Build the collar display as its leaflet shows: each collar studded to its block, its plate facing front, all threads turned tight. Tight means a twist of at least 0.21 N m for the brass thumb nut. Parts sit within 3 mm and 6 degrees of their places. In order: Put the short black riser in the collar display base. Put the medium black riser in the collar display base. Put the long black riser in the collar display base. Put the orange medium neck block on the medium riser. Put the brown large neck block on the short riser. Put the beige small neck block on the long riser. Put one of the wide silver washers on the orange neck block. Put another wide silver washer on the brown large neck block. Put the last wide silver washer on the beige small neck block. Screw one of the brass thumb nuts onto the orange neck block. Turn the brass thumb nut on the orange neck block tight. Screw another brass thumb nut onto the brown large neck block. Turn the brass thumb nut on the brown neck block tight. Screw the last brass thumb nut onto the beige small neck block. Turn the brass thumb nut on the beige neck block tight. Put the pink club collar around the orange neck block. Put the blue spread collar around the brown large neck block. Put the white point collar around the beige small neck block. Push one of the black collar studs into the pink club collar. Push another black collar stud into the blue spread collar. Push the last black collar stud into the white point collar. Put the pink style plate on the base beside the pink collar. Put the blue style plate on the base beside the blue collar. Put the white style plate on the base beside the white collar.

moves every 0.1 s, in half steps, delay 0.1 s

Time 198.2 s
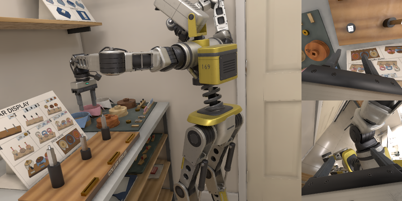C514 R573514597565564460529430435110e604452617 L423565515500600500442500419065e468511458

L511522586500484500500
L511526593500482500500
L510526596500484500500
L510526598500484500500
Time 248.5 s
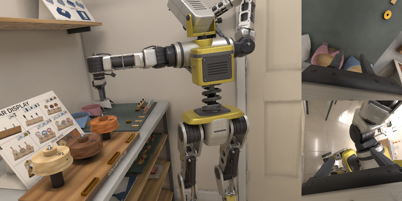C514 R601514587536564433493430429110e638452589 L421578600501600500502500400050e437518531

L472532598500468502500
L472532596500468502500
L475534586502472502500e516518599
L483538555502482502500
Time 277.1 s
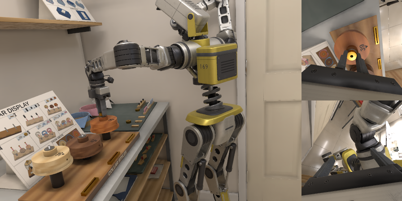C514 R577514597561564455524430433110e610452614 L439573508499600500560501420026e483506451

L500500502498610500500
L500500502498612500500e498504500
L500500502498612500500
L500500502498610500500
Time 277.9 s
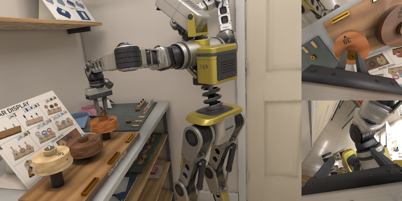C514 R577514597562564455524430433110e610452614 L439573507500600500415500448026e483508451

L500500502498610502500e498508500
L500500502498610502500
L500500502498612500500
L500500502500612500500e500504500
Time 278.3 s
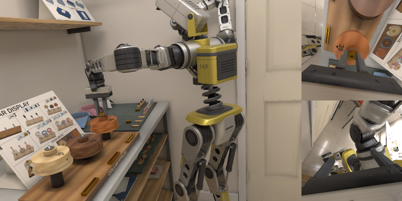C514 R577514597561565455524430433110e610452614 L439573507500600500404500529026e483509451

L500500502500610500500
L500500502500610500500
L500500502500610500500e498508500
L500500502498610500500
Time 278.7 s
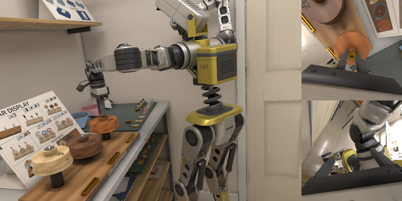C514 R577514597561564455524430433110e610452614 L439573507499600500457500590026e483509451

L500500502498610500500
L500500502498610500500e498506500
L500500502498610500500
L500500502498604500500
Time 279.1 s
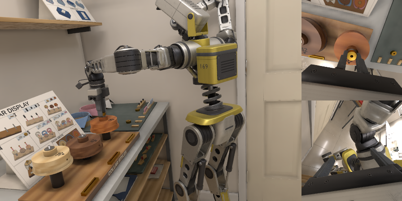C514 R577514597561564455524430433110e610451614 L439573507500600500538500592026e483511450

L500500502498564500500
L500500502500522502500
L500500502500504502500
hold
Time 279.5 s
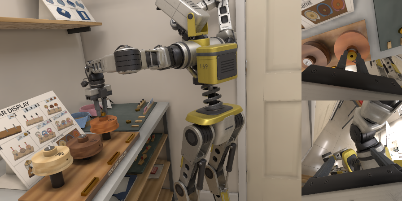C514 R577514597562564455524430433110e610451614 L439573508499600500571500571026e483510450

L500500502500500500512
hold
hold
hold
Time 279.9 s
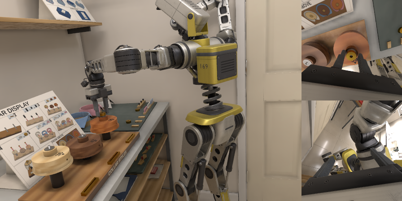C514 R577514597561564455524430433110e610451614 L439573508500600500571500570038e483510451

L500500498500492502500
L500500498500456502500e502504500
L500500500500416500500
L500500500500400500500
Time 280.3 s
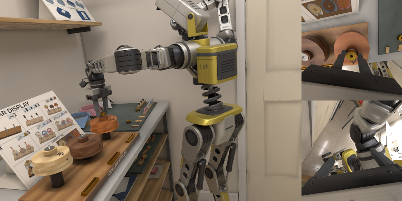C514 R577514597562564455524430433110e610452614 L439573508499600500553501585038e483511450

L500500500500398500500e500498500
L500500500502398500500
L500500500502396500500
L500500500500396500500e498502500
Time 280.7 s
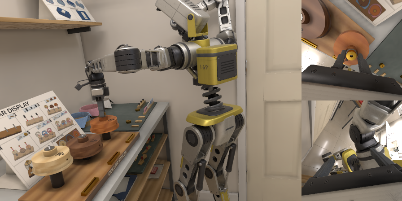C514 R577514597562564455524430433110e610452614 L439573508499600500478500598038e483510451

L500500500500398500500
L500500500502398500500
L500500500500396500500
L500500500500396500500e500498500
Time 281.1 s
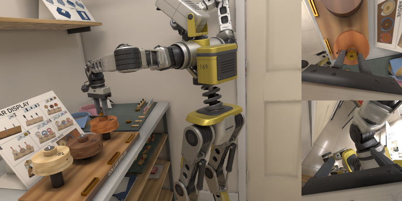C514 R577514597561564455524430433110e610452614 L439573508499600500416499554038e483509451

L500500500502398500500
L500500500502398500500e500504500
L500500500500398500500
L500500500500398500500
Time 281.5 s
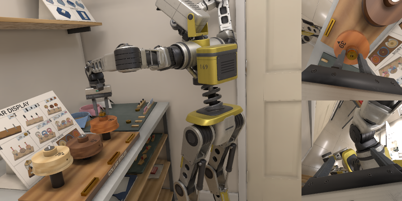C514 R577514597561565455524430433110e610452614 L439573508499600500402499479038e483509451

L500500500500398500500e500498500
L500500500500396500500
L500500500502396500500
L500500500502398500500e502496500
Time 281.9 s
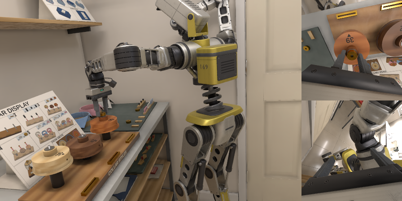C514 R577514597562564455524430433110e610452614 L439573508499600500446499416038e483508451

L500500500500398500500
L500500500500398500500e500498500
L500500500500398502500
L500500500502396502500e502500500
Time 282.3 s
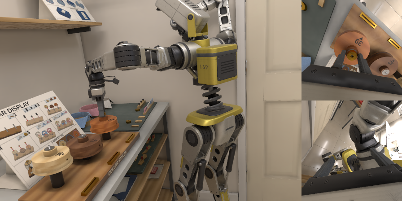C514 R577514597562564455524430433110e610452614 L439573508499600500520500402038e483507451

L500500500502396500500
L500500500502398500500
L500500500500398500500e500496500
L500500500500398500500
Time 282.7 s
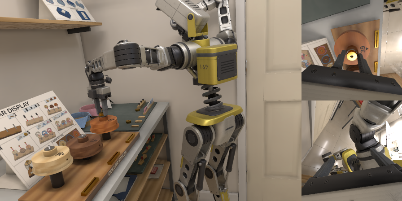C514 R577514597561564455524430433110e610452614 L439573508499600500583501445038e483506451

L500500500500398500500e498502500
L500500500502396500500
L500500500502404500500
L500500500500440500500
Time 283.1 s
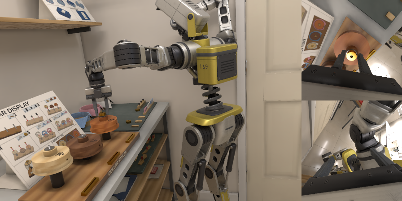C514 R577514597561564455524430433110e610452614 L439573508499600500598501519038e483506451

hold
hold
L500500500500500500462
hold
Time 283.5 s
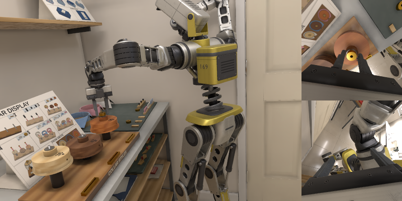C514 R577514597562564455524430433110e610452614 L439573508499600500593501536035e483505451

hold
hold
L502500500500508500500
L502500500500548500500e502506498
L502500500500588500500
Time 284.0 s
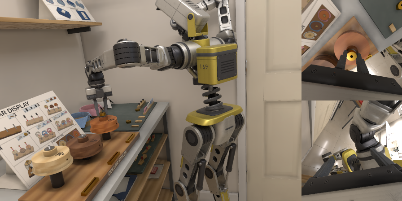C514 R577514597562564455524430433110e610452614 L439573508499600500594501534028e483505451

L500500500498606500500
L500500500498610500500e498506500
L500500500500610500500
L500500500500610500500
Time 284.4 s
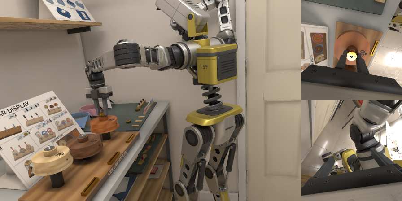C514 R577514597561564455524430433110e610452614 L439573508499600500592501462028e483506451

L500500500498610500500e498508500
L500500500498610500500
L498500500498610500500
L498502500498610500500e498504500
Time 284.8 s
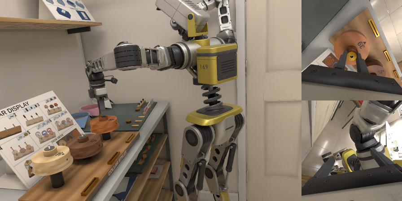C514 R577514597561564455524430433110e610452614 L440573508499600500534500406028e483507451

L498502502498610500500
L498502502498610500500
L498500502498612500500e498504500
L498500502498612500500
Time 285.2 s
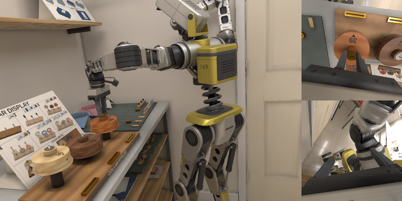C514 R577514597561565455524430433110e610452614 L440573507499600500453500412028e483508451

L498500502498610500500e496508500
L500502504498610500500
L500502504500610502500
L500502504500610500500e500502500
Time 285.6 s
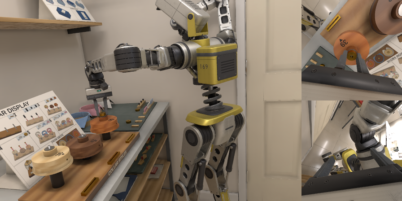C514 R577514596561565455524430433110e610452614 L439573507500600500403500476028e483509451

L500502504500610500500
L500502504500612500500e498508500
L500502504500612500500
L502502504500610500500
